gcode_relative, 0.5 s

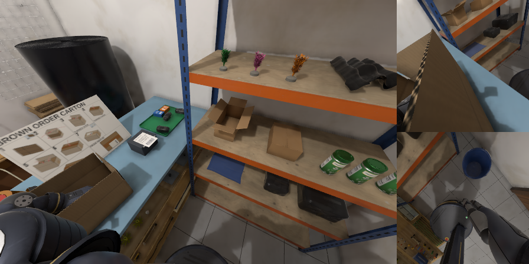R 91 -381 811, 3 88 -47, 6 -47 -88, 30, tips 56 104 74, 27 144 97, 4 153 102, -18 145 97, -40 122 85. L 185 454 814, -6 -16 -98, -94 33 0, 60, tips 15 -8 124, 21 -82 125, 4 -83 125, -13 -82 122, -28 -79 109. Base. Head 17 43. Camera 130 25 1401, 70 22 -68, 30 -96 0

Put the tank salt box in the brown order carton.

T1 G91 G1 X0.0 Y0.0 Z0.0 A0.0 B0.0 C0.0 S29.3
T2 G91 G1 X-0.2 Y-0.8 Z-8.3 A0.0 B0.0 C0.0 S46.3
T2 M100 (thumb) -0.1 23.1 3.0
T2 M100 (index) -0.1 -11.6 1.1
T2 M100 (middle) 0.3 -6.6 1.1
T2 M100 (ring) -0.1 -3.7 1.6
